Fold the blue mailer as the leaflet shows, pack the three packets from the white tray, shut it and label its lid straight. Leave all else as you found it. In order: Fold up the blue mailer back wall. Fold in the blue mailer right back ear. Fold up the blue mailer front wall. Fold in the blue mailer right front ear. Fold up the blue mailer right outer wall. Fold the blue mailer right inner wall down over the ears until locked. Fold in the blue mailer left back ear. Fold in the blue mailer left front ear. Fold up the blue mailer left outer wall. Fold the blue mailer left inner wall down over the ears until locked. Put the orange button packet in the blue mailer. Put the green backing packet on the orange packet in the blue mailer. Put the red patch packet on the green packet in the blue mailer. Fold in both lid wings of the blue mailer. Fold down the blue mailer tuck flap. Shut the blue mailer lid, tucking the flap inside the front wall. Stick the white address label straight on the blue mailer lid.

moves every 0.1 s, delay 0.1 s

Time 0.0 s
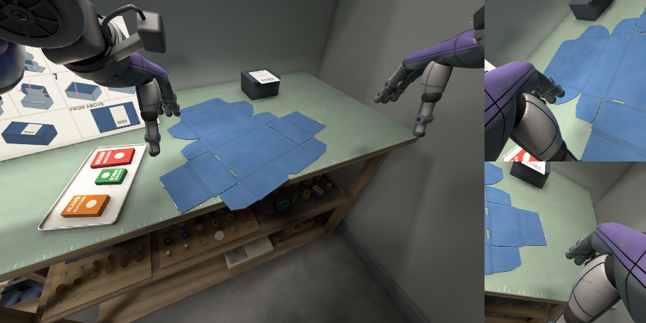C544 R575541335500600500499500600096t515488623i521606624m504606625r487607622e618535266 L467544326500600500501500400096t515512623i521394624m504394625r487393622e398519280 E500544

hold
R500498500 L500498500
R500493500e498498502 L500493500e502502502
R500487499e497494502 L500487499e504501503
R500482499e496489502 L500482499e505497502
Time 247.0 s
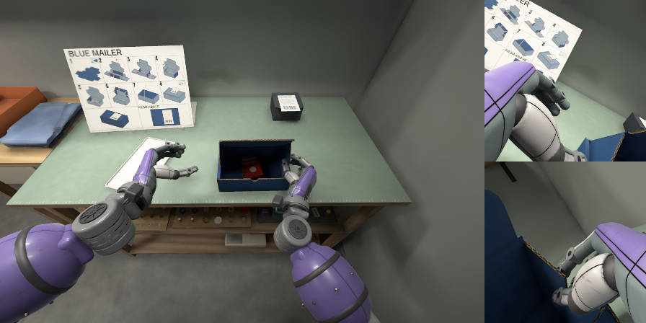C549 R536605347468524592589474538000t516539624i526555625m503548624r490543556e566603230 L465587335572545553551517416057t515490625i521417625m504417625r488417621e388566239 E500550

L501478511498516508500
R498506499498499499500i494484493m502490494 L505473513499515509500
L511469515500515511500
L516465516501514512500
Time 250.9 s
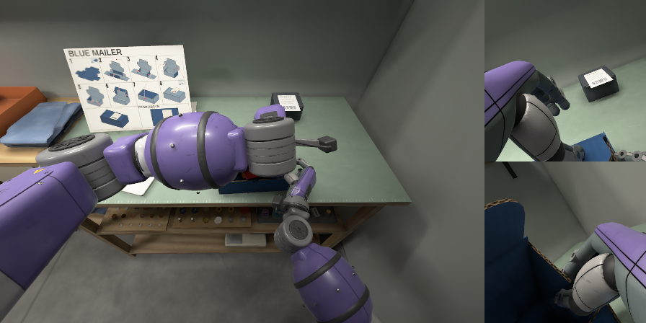C549 R535605347467526591588474539000t513538624i520553624m506550625r490544556e567603230 L524579343524592532509531405051t516483624i521417625m504417625r488417621e441557302 E500550

L500520506485500499500t498512500
L499520507486500500500t498512500e500501499
L499519507489501500500t497511500e500500499
L499518509491500499500e500502499
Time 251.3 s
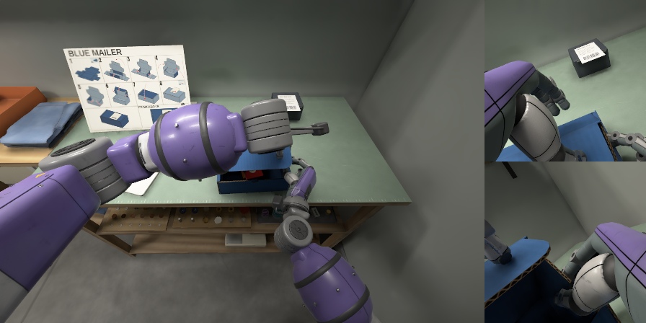C549 R535605347467526591588474539000t513538624i520553624m506550625r490544556e567603230 L524586345525596512509510401061t516493624i521417625m504417625r488417621e441558301 E500550

L499517511491500499500
L499515512490500499500t498498500
L499515514488500499500t498496501
L499514515487500500500t498494501
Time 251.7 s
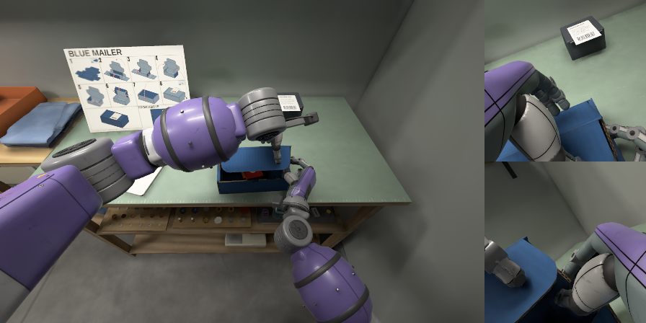C549 R535605347467526591588474539000t513538624i520553624m506550625r490544556e567603230 L524592348527596497509495400066t515498624i521417625m504417625r488417621e443558302 E500550

L499513515487500500500t498491501
L499508510492500499500t498488501
L498504506t499486500
Lt501488501i500505500m500503500r500502500
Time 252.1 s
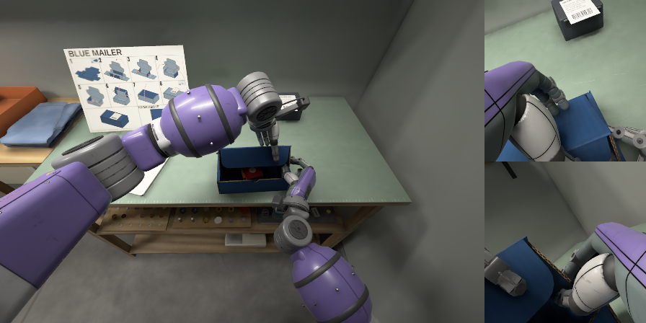C549 R535605347467525591588474539000t513538624i520553624m506550625r490544556e567603230 L524595352527595483508480402067t514499624i521417625m504417625r488417621e445558302 E500550

Lt502477500i500512499m500507500r500503500
Lt502467497i499518498m500511499r500505500
Lt502468497m500510498r500505500
Lt501474497i500509498m500514497r500506499
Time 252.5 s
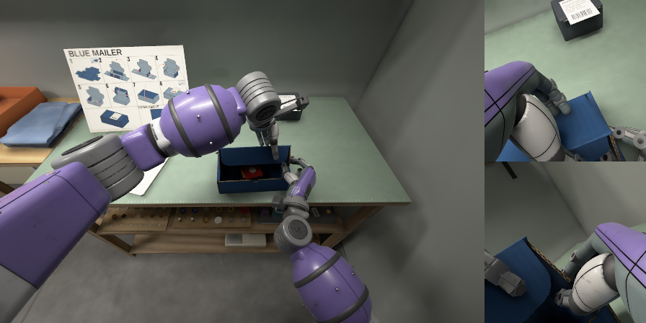C549 R535605347467525591588474539000t513538624i520553624m506550625r490544556e567603230 L524595352527595484508481402052t515490625i521428625m504418625r488418622e445558303 E500550

Lt500487499i500504499m500508499r500503500
Lt500493500i500501500m500505500
Rt499527487i500486494m499493497 Lt500497500i500498500m500503500r500501500
R501503500t497513495i501494498m500497499 L499505502t499500500i500495500m500502500
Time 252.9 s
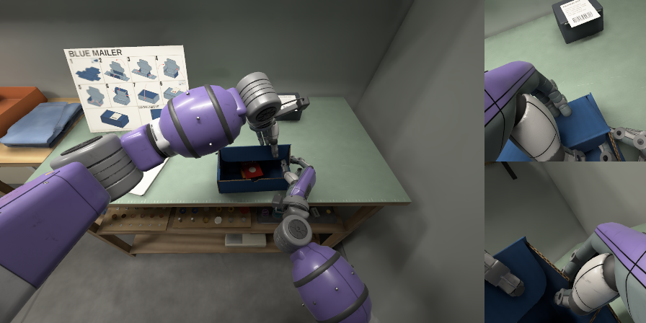C549 R535605347467525591588474539000t513538624i520553624m506551625r490544556e567603230 L524595352527595485508482402050t515489624i521429625m505420625r488420621e445558303 E500550

R501502500t499500500i499500500m500501500r500500501 Lt499500500
Rt499499500i499501500r500501500 Lt500499501i500496501m499500501
R500501500t499499500i499502500m500503500r500501500 Li500497501
Rt499499499i500502500m500503500 Lt501496501
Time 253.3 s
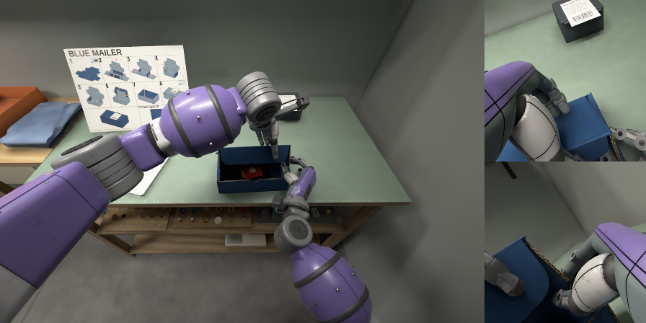C549 R535605347467525591588474539002t515536625i520554625m506551625r490544556e567603230 L524595352527595484508482402060t514497624i521424625m505421624r488420621e445558302 E500550

Rt499497499i499504500m500505500 Lt501492500i500501500m500501500
Rt500495499i501507500m500511500r500498504 Lt501489500i500502500m500502500
Ri501505500m500509500r500499505
Rt501498501i503503501r500497507
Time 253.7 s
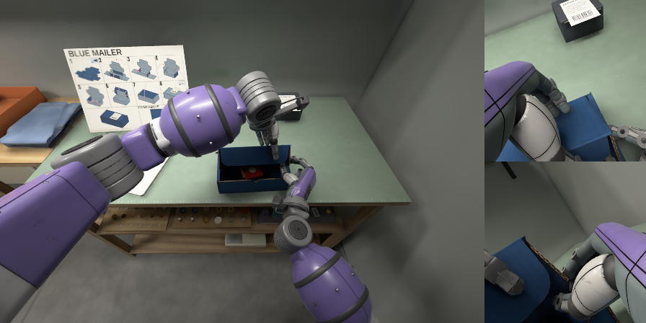C549 R535605347467525591588474539012t514532624i520560625m506559625r490543558e567603230 L524595352527595484508481402059t515496624i521424625m504420625r488420621e445558302 E500550

R500501501t501500501i503501501m500501501r500497506
hold
hold
R500500501r500500501 Lt500493500
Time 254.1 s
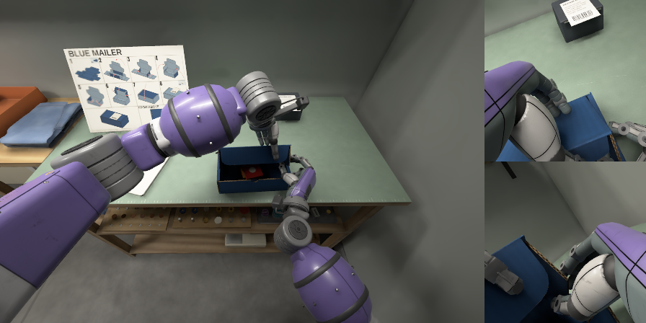C549 R535606347467525591588474539015t515531625i523562626m506562626r490540565e567603230 L524595352527595484508481402058t515496624i521425625m504420625r488420621e445558302 E500550

Lt500495501i500499500m500501501
R501500499t500497500i500503500m500503500 Lt500496501i500498500
R503498492t500495500i500505500m500505500 Lt500497500r499500500
R505497485 Lt500493500
R507496482e511496484 Lt500489500i500502500m499502500
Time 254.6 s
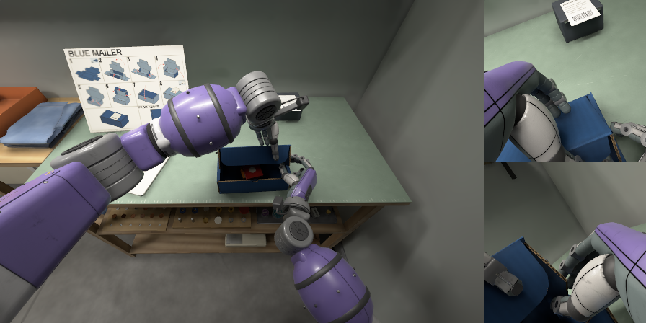C549 R536605344467526591588474539022t515528625i523565626m506565626r490540566e568602226 L524595352527595484508481402061t515498624i521423625m505420625r488420621e445558302 E500550

R511496482e515495484 Lr500501500
R522496484e521492484
R533496487500500499500e528488484 L499505500501500500500
R539495490500499496500e534484486 L500508496507500501500
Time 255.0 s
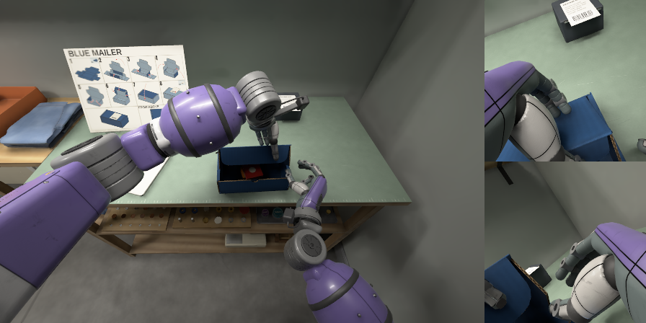C549 R544603337467526591588474539025t515527625i523567626m506567626r490540566e577599220 L524595352527595484508482402058t515496624i521425625m504420625r487420621e445558302 E500550

R536494494499498493500e535483490 L500511493513501501500t500493500i500499499
R525494499499496488500 L501513491515501501500t500495500m500501500
R514495504498494485500 L501513490515500501500t500497500i500498500
R506496507498494483500 L501513490514500501500i500498501
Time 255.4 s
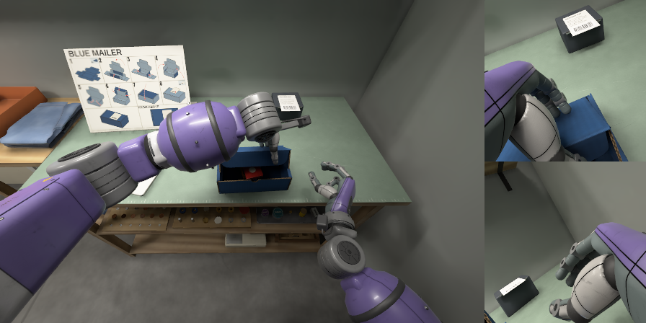C549 R556601335467531589582463544025t515527625i523567626m506567626r490540566e591592218 L524598350525597503507502400057t515494624i521424625m504420625r488420621e441562299 E500550

R503496507498494483500 L500513490513500501500t500499501i500498501m500501501r500500501e494511493
R502496507498494483500 L500514490513500500500t500499500e495511493
R501496507498494483500 L501512492511500500500t500497500r500501500
R501496508498494483500 L501509495t500492500i500502499m500505499r500501499
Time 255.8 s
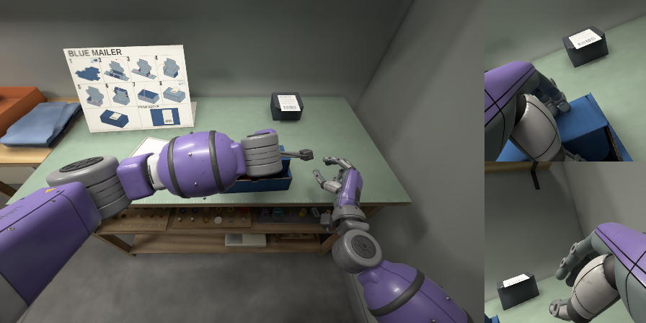C549 R558599338468542585566445552025t515527625i523567626m506567626r490540566e598588222 L524601347524594524507523403062t515497624i521422626m504417626r488417622e439567296 E500550

R501497507498494484500e519486513 Lt500490500i500503499m500506499r500501499
R501497507498494483500
R501496507498494483500 L500503499499500500500r500501500
R501496507498493484500
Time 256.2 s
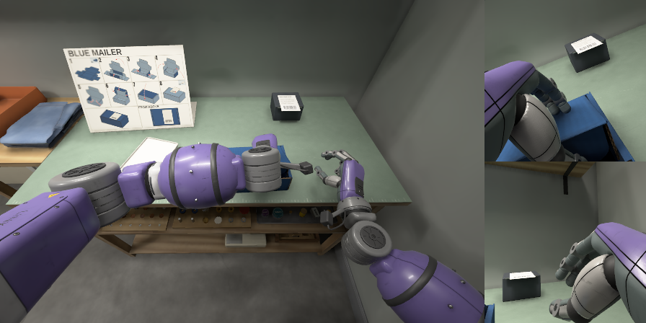C549 R558598341473552581545432558025t515527625i523567626m506567626r490540566e605582228 L524602346524593527507526404059t515493624i521424625m504416625r488416621e439567296 E500550

R501496507498493484500
R501497507498494483500
R500497506498495485500 Lt500495500i500501500
R501498504499497491500 Lt500496500
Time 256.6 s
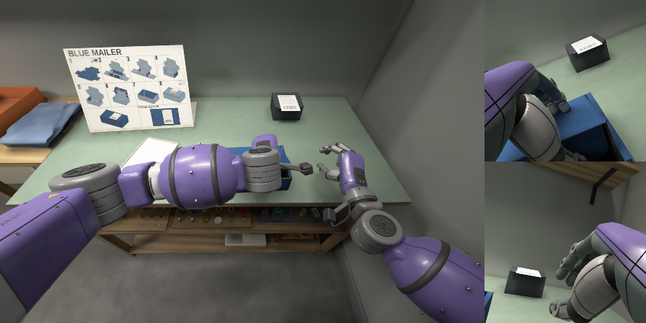C549 R559597343480560577521426563025t515527625i523567626m506567626r490540566e611576233 L524602346524593527507526404058t515493624i521424625m504415625r488416621e439567296 E500550

Li500500501m500506499
Lt500497500
R500500500
R499500505500500498500 L500503499497500499500t500498501i500499500m500505500r500500501
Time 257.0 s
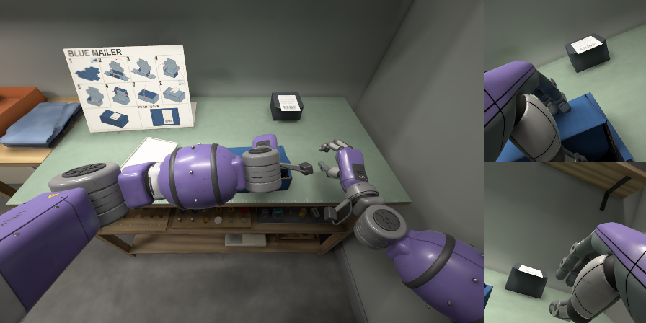C549 R559597344481561577516425564025t515527625i523567626m506567626r490540566e611575234 L524602346524593527507526404059t515493624i521423626m504415625r488416621e439567296 E500550

R497499519500499492500 L501502497493500499500t500503501i500491501m500498501r500495501
R495498532500498486500e495501531 L501502496490500499500t500510500i500484501m500488500r500489500
R495497538500498484500e494500537 L501503496489500499500t501511500i500477499m500485500r500486500
R496498533500499485500e493500531 L500503497490500500500t501512498m500485499r500487499
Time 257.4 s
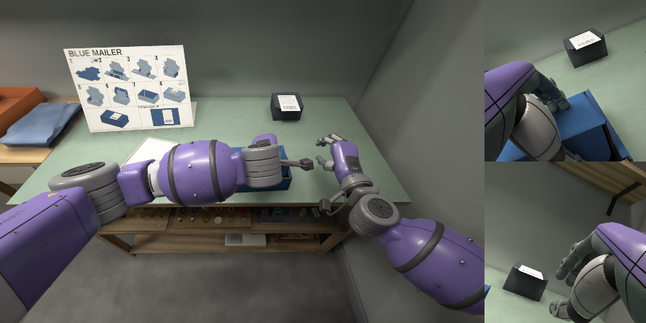C549 R558596354489563577504423564025t515527625i523567626m506567626r490540566e609576245 L524602345525595519507518402077t515501625i521411627m504407626r488407622e440567297 E500550

R497499519 L500502497491500500500t500507499i500490498m500489499r500491499
R499499505500500497500 L500501497492500499500m499493499r499492499
R499500499 L500502497492500499500i500498500m499498500r499494500
L500503497491500499500
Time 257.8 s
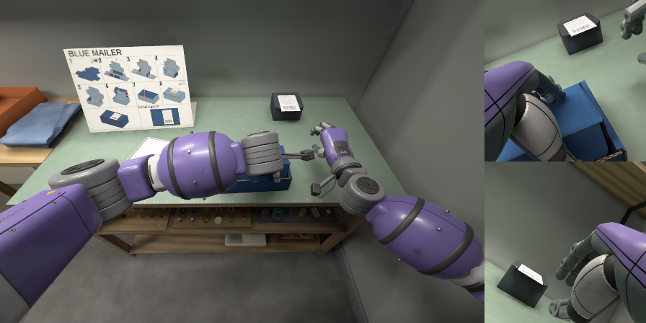C549 R557596360496564577496423564025t515527625i523567626m506567626r490540566e608577250 L525602343525596508507506400096t515510624i521397625m504391624r488393620e440566297 E500550

L500505498490500500500m499504501r499500501
L500507497490501500500m499506501r499502501
L500507497491500499500m499508502r499503501
L500507496493500499500m499510502r499505501
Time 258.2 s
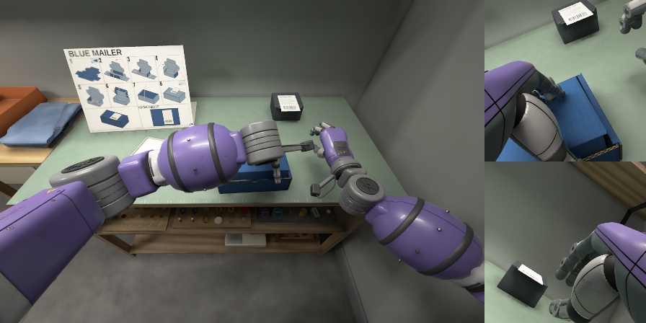C549 R557596360496564577496423564025t515527625i523567626m506567626r490540566e608577249 L525603342526597497507496400096t515510624i521396625m504389624r488390621e441565298 E500550

L500507496493500499500m499511502r499506501
L500506497494500500500m499510502
L500506498495500500500r500505501
L500503499m499506501r500505501
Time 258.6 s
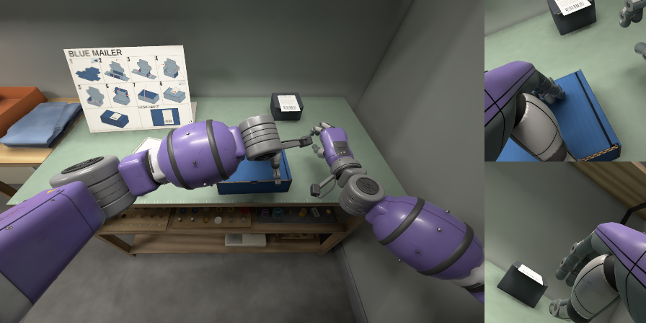C549 R557596360496564577496423564025t515527625i523567626m506567626r490540566e608577249 L525604341526596492507490401096t515510624i521396625m504396625r487393621e441565298 E500550

L500496498
L499489498m499506501r500504501e499492504
L497480500m500500501r500501500e496489506
L491475500m501496500r500499500e492488505
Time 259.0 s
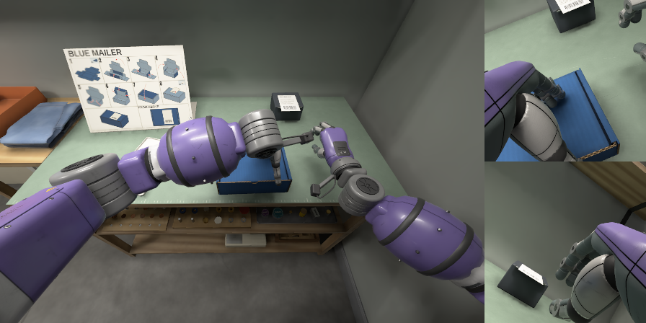C549 R557596360496564577496423564025t515527625i523567626m506567626r490540566e608577249 L524600340526596490507488401096t515510624i521396625m503402626r487398622e441562299 E500550

L484472499500501500500m501495499r500498500
L478472500500504501500
L476479500501510502500
L476487501501515503500m500499500
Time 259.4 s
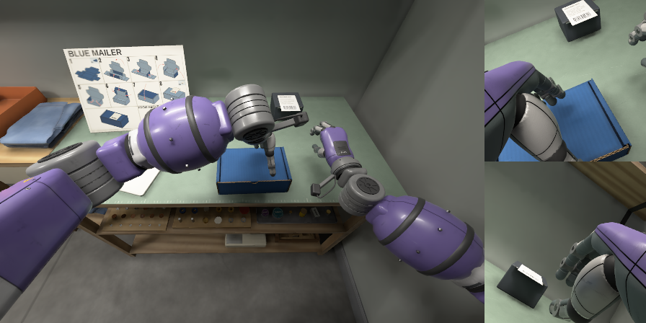C549 R557596360496564577496423564025t515527625i523567626m506567626r490540566e608576249 L517589340525596489503488401096t515510624i521396625m504397625r487396622e433557300 E500550

L478494501501518503500
L480497501502519504500
L481498501502518504500
L481498500502518503500
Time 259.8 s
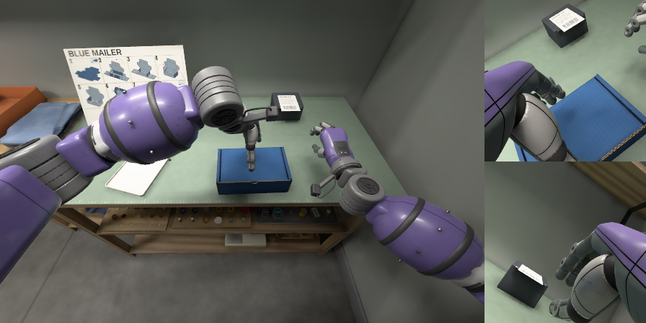C549 R557596360495564577496423564025t515527625i523567626m506567626r490540566e608576249 L507586340517598486477490403096t515510624i521396625m504396625r487396622e423554297 E500550

L481498500502518503500e480490494
L481498501502518504500
L482499501501517504500
L482499500501517503500
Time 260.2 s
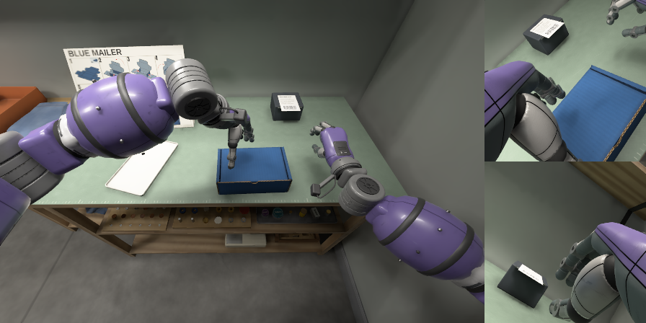C549 R557596360496564577496423564025t515527625i523567626m506567626r490540566e608576249 L499585340507599486453491412096t515510624i521396625m504396625r487396622e415550295 E500550

L481499500502517503500
L480498500502518503500
L481498500501518504500
L482498500501518504500
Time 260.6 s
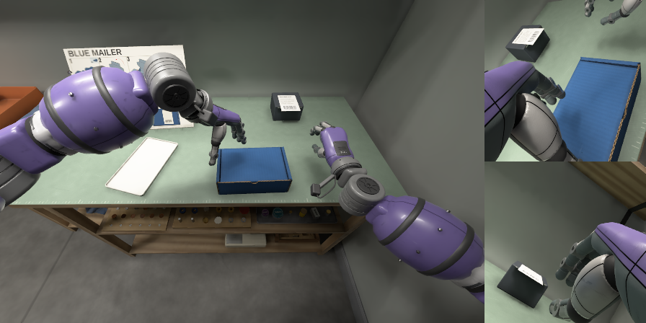C549 R557596360496564577496423564025t515527625i523567626m506567626r490540566e608576249 L490585340499599488432490427096t515510624i521396625m504396625r487396622e410548292 E500550

L481499500502518504500
L481498500502518503500
R500500500 L480498500502517503500
L483499500502515503500
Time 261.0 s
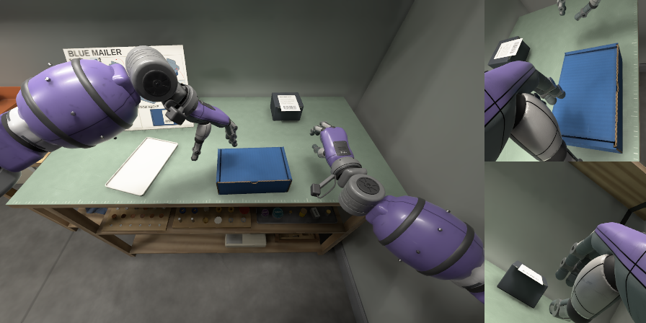C549 R557596360496564577496423564025t515527625i523567626m506567626r490540566e608576249 L482584340491599492416488447096t515510624i521396625m504396625r487396622e406546289 E500550

L491500500501509502500
L497500500
hold
hold
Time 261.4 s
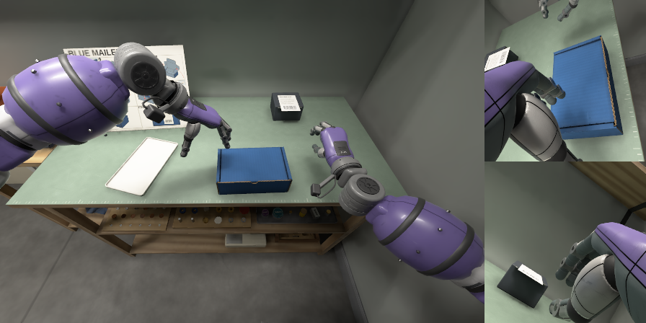C549 R557596360496564577496423564025t515527625i523567626m506567626r490540566e608576249 L478584340488599494411487457096t515510624i521396625m504396625r487396622e405546289 E500550

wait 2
B506501500
B518503500
B527504500
B527504500
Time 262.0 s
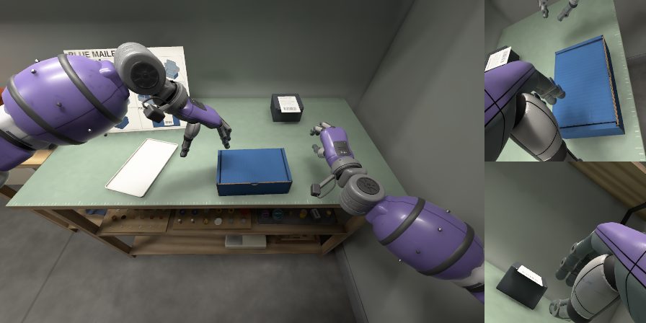C549 R557595360495564577496423564025t515527625i523567626m506567626r490540566e607577252 L478583340488599495411487456096t515510624i521396625m504396625r487396622e405546292 E500550

L500501502 B515502500
hold
hold
hold
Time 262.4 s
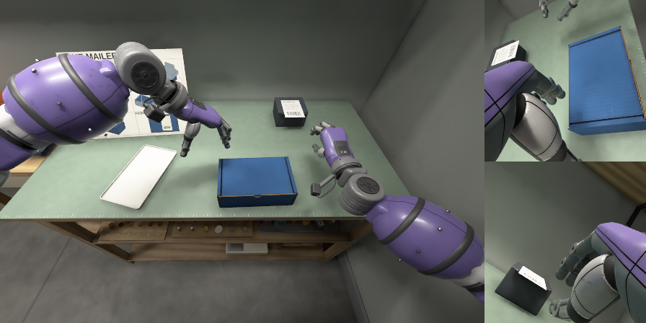C549 R557596360496564577496423564025t515527625i523567626m506567626r490540566e608576249 L478584340488599494411487456096t515510624i521396625m504396625r487396622e405546289 E500550

hold
hold
hold
hold
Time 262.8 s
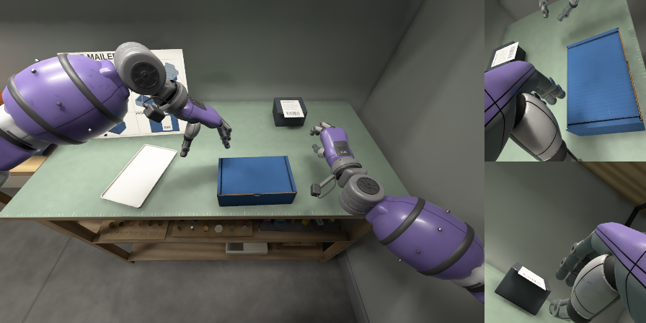C549 R557596360496564577496423564025t515527625i523567626m506567626r490540566e608576249 L478584340488599494411487456096t515510624i521396625m504396625r487396622e405546289 E500550

R495501521500501500500 Lt500493501i500505501m500505500r500504500
R490503543500502500500 Lt500488501i500511501m500511500r500510500
R488506552500502500500 Lt500487500i500512500m500512500r500511500
R490510549499502500500e469508537 Lt500490499i500510499m500512500r500511500
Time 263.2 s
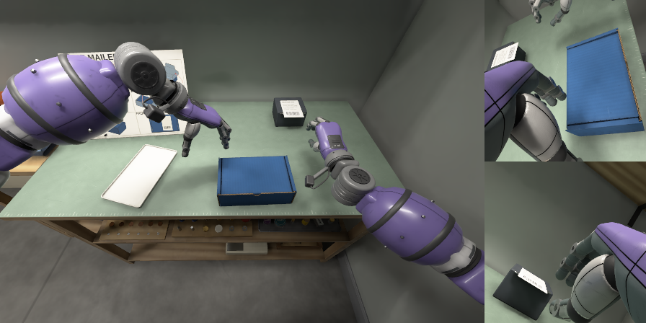C549 R554597372497564577497423564025t515527625i523567626m506567626r490540566e599581260 L478584340488599494411487456082t515501625i521405626m504404625r487403622e405546289 E500550

R494518546500502501500e467507534 Lt500490499i500509499m500511500r500511500
R498524540e465509526 Lt500495500i500502500m500503500
R499519523500500500500 Lt501484499i500509500m500506499r500506500
R499507507 Lt500499500i500501500m499500500r500502500
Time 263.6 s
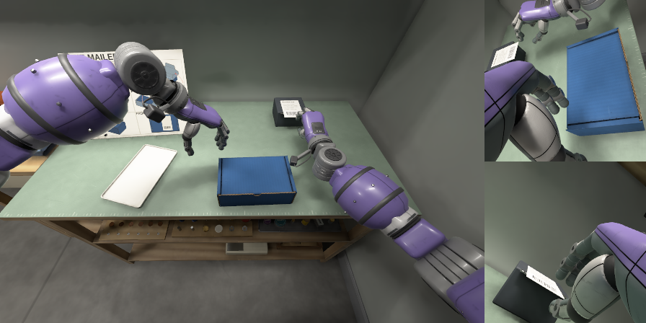C549 R552605390498564577499423564025t515527625i523567626m506567626r490540566e586584271 L478584340488599494411487456062t515491624i521413625m504414625r487415622e405546289 E500550

R501501500 Lt500490500i500507500m500504500r500501500
Lt499505500i500499500m500501500
Lt500504500
Lt500506500
